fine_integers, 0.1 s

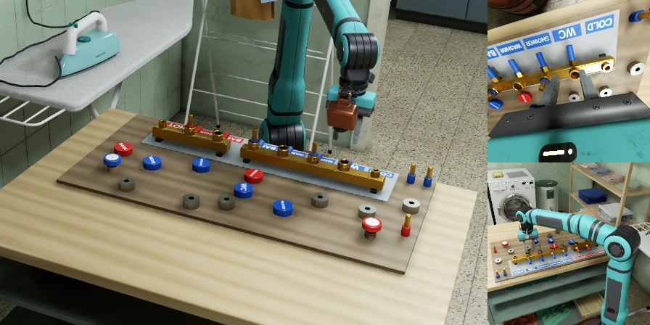R 511 388 133, 0 0 -100, -16 99 0, 38. Base. Camera 2171 1005 1004, -77 -42 -48, -50 86 6
51057,38784,13286,-2529,31275,-66,3834,0,0,0

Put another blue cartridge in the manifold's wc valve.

47688,44607,12037,-2525,31296,8,3834,-13,-23,0
